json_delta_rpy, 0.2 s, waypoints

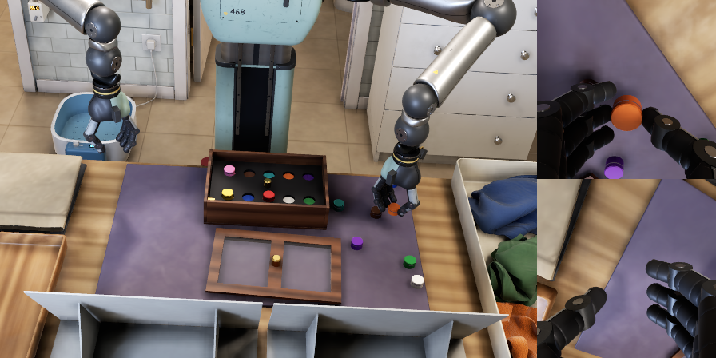R 397 -338 185, 0 0 -100, -50 87 0, 35, tips 0 -27 145, 23 26 147, 0 26 147, -23 25 147. L 455 342 73, -1 0 -100, 71 71 -1, 23, tips 0 21 145, 23 -18 147, 0 -19 148, -23 -18 146. Base. Camera 1822 -46 1314, -76 4 -65, 1 100 6

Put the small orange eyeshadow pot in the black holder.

{"right": {"position": {"x": 0.1, "y": -0.5, "z": -0.2}, "index": {"index_x": 0.0, "index_y": 0.1, "index_z": -0.1}, "middle": {"middle_x": 0.0, "middle_y": -0.2, "middle_z": -0.1}, "ring": {"ring_x": 0.0, "ring_y": 0.1, "ring_z": -0.1}}, "left": {"position": {"x": -18.0, "y": -39.1, "z": 26.7}, "rotation": {"roll": 0.2, "pitch": -0.1, "yaw": 5.9}, "grip": 0.07, "thumb": {"thumb_x": 0.0, "thumb_y": -6.6, "thumb_z": -2.2}, "index": {"index_x": 0.0, "index_y": 0.1, "index_z": 0.1}, "middle": {"middle_x": 0.0, "middle_y": 10.0, "middle_z": -3.3}, "ring": {"ring_x": 0.0, "ring_y": 0.1, "ring_z": 0.1}}, "base": {"forward": 0.1, "left": -0.1, "turn_left": 0.0}}
